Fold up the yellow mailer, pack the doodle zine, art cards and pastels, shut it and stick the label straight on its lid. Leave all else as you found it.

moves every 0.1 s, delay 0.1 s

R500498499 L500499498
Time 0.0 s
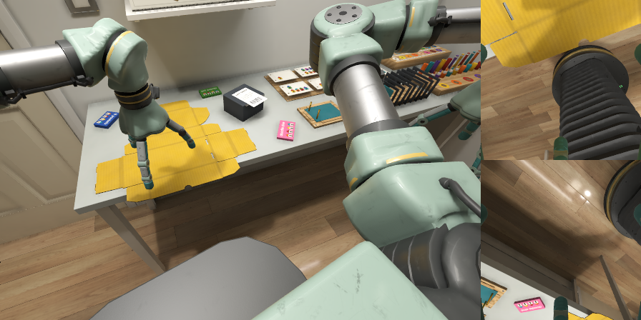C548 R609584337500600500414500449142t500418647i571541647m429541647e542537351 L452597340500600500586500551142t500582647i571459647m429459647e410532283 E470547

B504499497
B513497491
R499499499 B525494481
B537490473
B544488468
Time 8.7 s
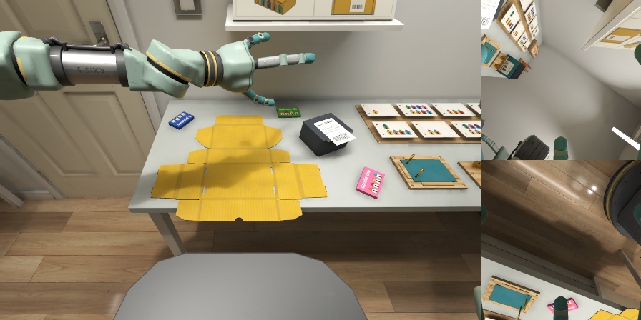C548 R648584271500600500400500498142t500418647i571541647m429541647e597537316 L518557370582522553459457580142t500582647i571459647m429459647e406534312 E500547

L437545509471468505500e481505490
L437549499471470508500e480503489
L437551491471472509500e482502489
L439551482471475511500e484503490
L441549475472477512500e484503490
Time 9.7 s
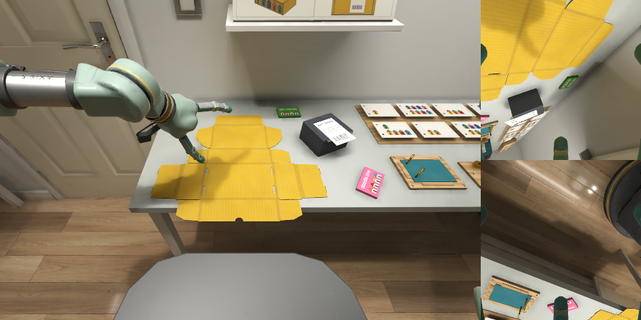C548 R648584271500600500400500498142t500418647i571541647m429541647e597537316 L473593360528578556416491554142t500582647i571459647m429459647e391537303 E500547

L459524458479492513500e490503492
L463520459481493512500e491503493
L467516462483495511500e493503494
L471513465485496510500e494503495
L475510468487497509500e496502496
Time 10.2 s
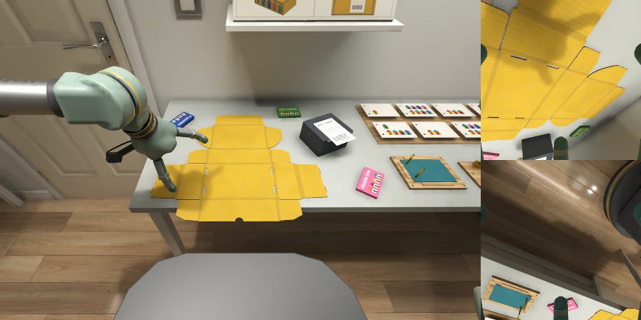C548 R648584271500600500400500498142t500418647i571541647m429541647e597537316 L458603344510593536413492548142t500582647i571459647m429459647e387538299 E500547

L479508472489498508500e497501497
L482505476491498507500e496502497
L486503481493499505500
L490502486495499504500
L494501491496500502500
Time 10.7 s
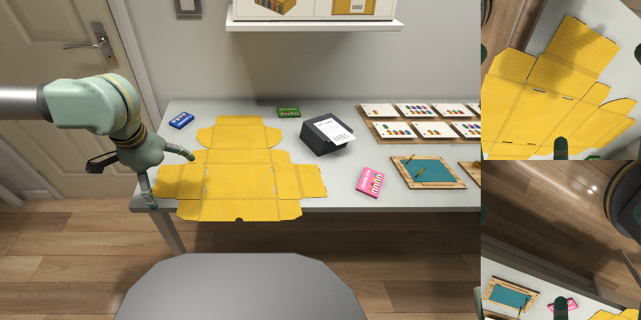C548 R648584271500600500400500498142t500418647i571541647m429541647e597537316 L451606334501597523412490547142t500582647i571459647m429459647e385538297 E500547

hold
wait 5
L499498499
hold
hold
L499498498
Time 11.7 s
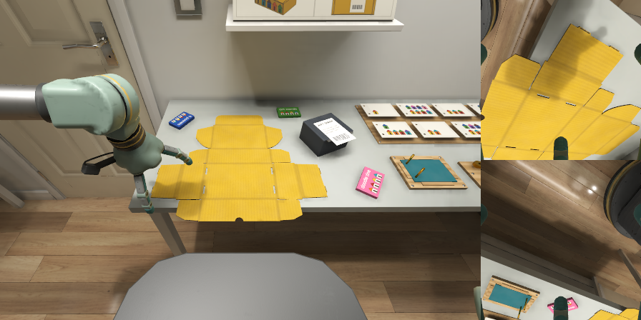C548 R648584271500600500400500498142t500418647i571541647m429541647e597537316 L450606333500598520412490547142t500582647i571459647m429459647e384538297 E500547

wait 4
R499499499
R496499499500501501500
R492500499500503504500
R486501499499505506500
R480502500498507509500
R473502500497509512500
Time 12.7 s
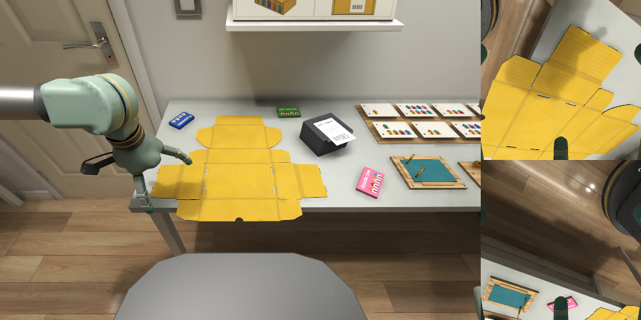C548 R646585271497600500400497500142t500418647i571541647m429541647e596537316 L450606333500598520412490547142t500582647i571459647m429459647e384538297 E500547

R466502500496511515500e488491504
R460501499494513518500e486488504
R455498499492514521500e485486504
R450495498489515523500e484485503
R446491497486516524500e482483503
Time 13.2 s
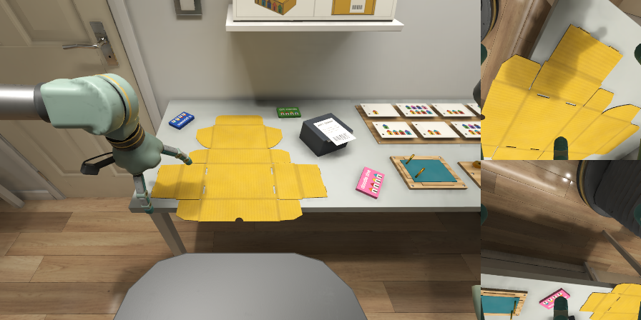C548 R633586271478597495403479515142t500418647i571541647m429541647e593534317 L450606333500598520412490547142t500582647i571459647m429459647e384538297 E500547

R443487495483516526500e480481503
R441481493479515526500e479480502
R441475491475514527500e477479502
R443468488471512526500e476478501
R445462486467509525500e474477500
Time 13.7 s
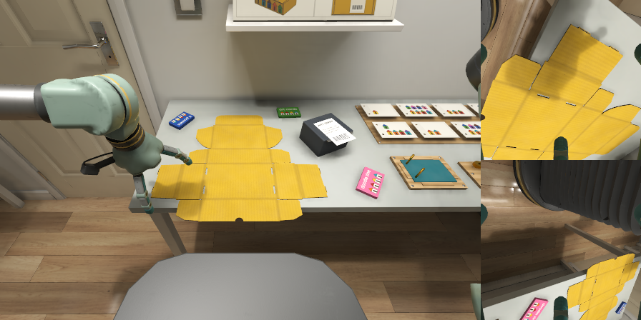C548 R611581268447583482420457541142t500418647i571541647m429541647e586527318 L450606333500598520412490547142t500582647i571459647m429459647e384538297 E500547

R450456483463506523500e473475499
R455450481459503521500e471475498
R462445479456499518500e471474496
R470441479454494514500e470474495
R479438478453490511500e470473493
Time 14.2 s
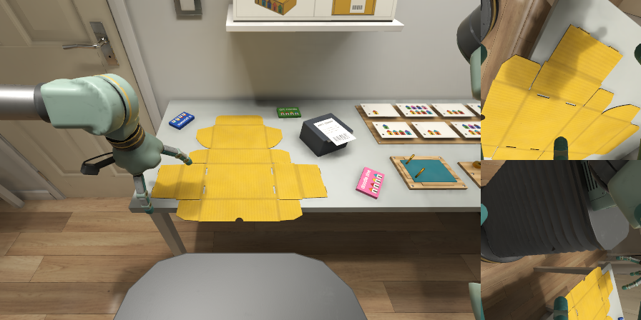C548 R592564262425549456436463568142t500418647i571541647m429541647e576517317 L450606333500598520412490547142t500582647i571459647m429459647e384538297 E500547

R487436479452485506500e470474492
R496435481452481502500e470475491
R503435485452477498500e469475490
R510436489454473495500e470477489
R515438494456470491500e471478488
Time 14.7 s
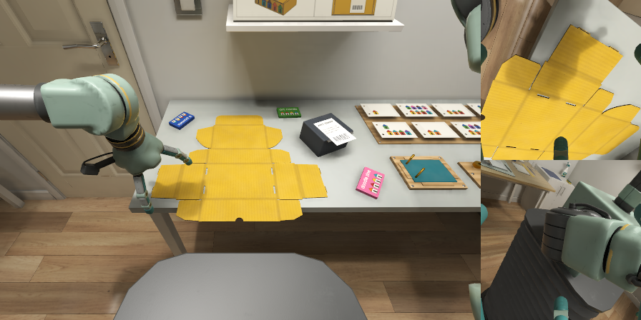C548 R587539254434506426425502567142t500418647i571541647m429541647e565507314 L450606333500598520412490547142t500582647i571459647m429459647e385538297 E500547

R519441499459467488500e471480488
R521444504462465486500e471482488
R522447509465463484500e472485488
R522451513468463483500e473486488
R521454517472462483500e474488488
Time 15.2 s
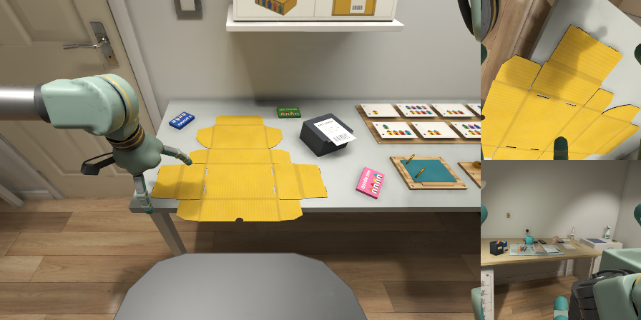C548 R594516253466470411411541520142t500418647i571541647m429541647e554498308 L450606333500598520412490547142t500582647i571459647m429459647e385538297 E500547

R519458520475463483500e476489489
R517462522479464484500e477490489
R514466523482466484500e480492490
R512471523485469485500e482493491
R509474522487472487500e484495492
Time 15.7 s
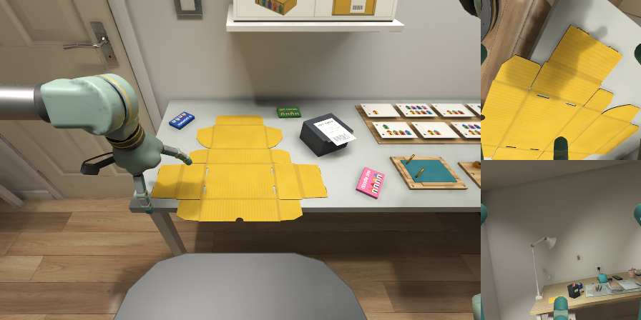C548 R602500261498445416427558464142t500418647i571541647m429541647e546493303 L450606333500598520412490547142t500582647i571459647m429459647e385538297 E500547

R507478520489475489500e486496493
R505482517492479491500e488497494
R504486514494483492500e491498496
R503490510496488494500
R502493506497492496500
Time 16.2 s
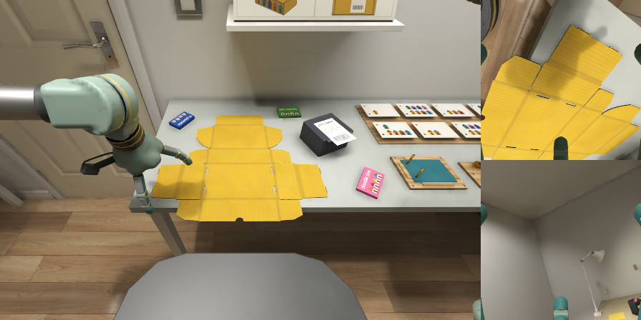C548 R605492269515434427452560436142t500418647i571541647m429541647e541490299 L450606333500598520412490547142t500582647i571459647m429459647e385538297 E500547

hold
hold
hold
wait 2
R501499498
R502499497
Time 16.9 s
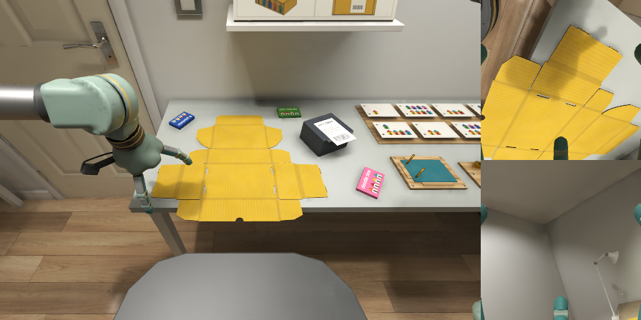C548 R605490271517431429459560431142t500418647i571541647m429541647e540490298 L450606333500598520412490547142t500582647i571459647m429459647e385538297 E500547

hold
hold
R501499498
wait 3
R501498498
R502497496501502501500
R504494494502505502500
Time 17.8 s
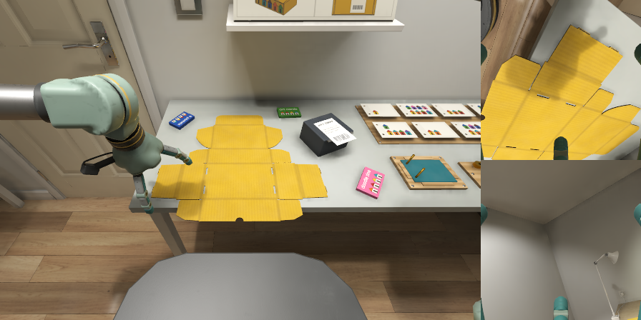C548 R606490271517431429459560431142t500418647i571541647m429541647e540490298 L450606333500598520412490547142t500582647i571459647m429459647e385538297 E500547

R506491491504508503500
R509487488506511504500e505502503
R511483485508514505500e506502504
R512479481509516506500e507503504
R512475478511518507500e508502504
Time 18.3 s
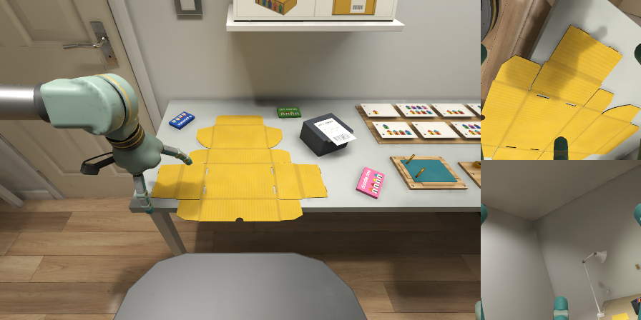C548 R608487268512436425450562439142t500418647i571541647m429541647e542489298 L450606333500598520412490547142t500582647i571459647m429459647e385538297 E500547

R512471474513518508500e509501503
R512466471514518509500e510501503
R510462468516517509500e511501503
R508457466516516509500e511501503
R505452465517514509500e511501502
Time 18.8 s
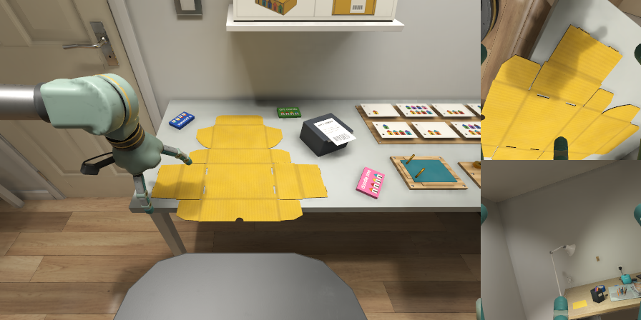C548 R612477259499449414432563464142t500418647i571541647m429541647e545489299 L450606333500598520412490547142t500582647i571459647m429459647e385538297 E500547

R502445467516509505500e511501502
R498437473514502497500e510501502
R493427483511495487500e507501502
R487420493506489479500e505502503
R480414502502485475500e504502503
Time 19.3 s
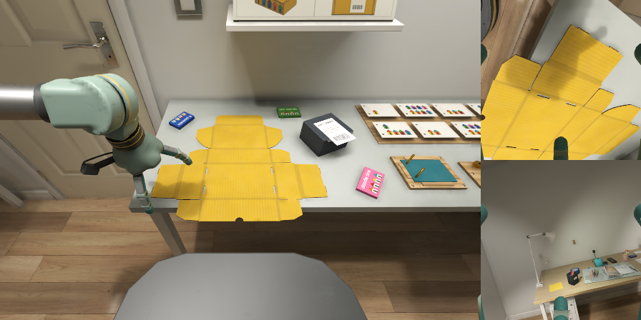C548 R612457247491468406427566485142t500418647i571541647m429541647e549488299 L450606333500598520412490547142t500582647i571459647m429459647e384538297 E500547

R472411509497483473500e503503503
R464410517492483473500e502503503
R456411524488484474500e502503502
R450414531485485475500e501503503
R445420538482486476500e501503503
